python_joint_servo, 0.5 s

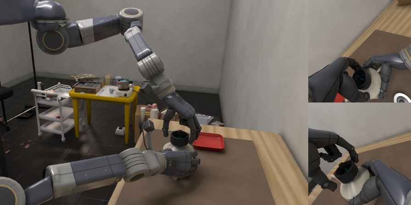R joints 30 42 -83 74 75 -14 39, 554 92 924, -4 91 -42, 100 4 0, 93, tips 15 -7 124, 21 101 125, 4 100 127, -12 98 123, -28 96 107. L joints 34 99 -110 96 62 -49 66, 551 101 986, -1 1 -100, -98 21 1, 69, tips 15 -5 125, 23 -88 125, 6 -88 125, -10 -41 65, -22 -39 59. Torso joints 628. Base. Camera 579 -669 1388, -14 92 -36, 99 16 5
right.servo_j([0.521, 0.728, -1.451, 1.292, 1.302, -0.252, 0.687])
right.gripper.move(0.093)
right.move_thumb(0.015, -0.007, 0.124)
right.move_index(0.021, 0.101, 0.125)
right.move_middle(0.004, 0.100, 0.127)
right.move_ring(-0.012, 0.098, 0.123)
right.move_little(-0.028, 0.096, 0.107)
left.servo_j([0.586, 1.725, -1.912, 1.672, 1.075, -0.859, 1.150])
left.gripper.move(0.069)
left.move_thumb(0.015, -0.005, 0.125)
left.move_index(0.023, -0.088, 0.125)
left.move_middle(0.006, -0.088, 0.125)
left.move_ring(-0.010, -0.041, 0.065)
left.move_little(-0.022, -0.039, 0.059)
torso.move(0.628)
base.move(0.000, 0.000, 0.000)

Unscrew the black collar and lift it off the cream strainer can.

right.servo_j([0.520, 0.729, -1.449, 1.292, 1.299, -0.256, 0.694])
right.gripper.move(0.078)
right.move_thumb(0.017, 0.036, 0.125)
right.move_index(0.020, 0.079, 0.128)
right.move_middle(0.005, 0.082, 0.127)
right.move_ring(-0.013, 0.094, 0.124)
left.servo_j([0.697, 1.618, -1.808, 1.503, 1.693, -0.699, -0.101])
left.move_thumb(0.015, -0.004, 0.125)
left.move_index(0.023, -0.089, 0.125)
left.move_middle(0.006, -0.089, 0.125)
left.move_ring(-0.010, -0.040, 0.065)
left.move_little(-0.022, -0.039, 0.058)
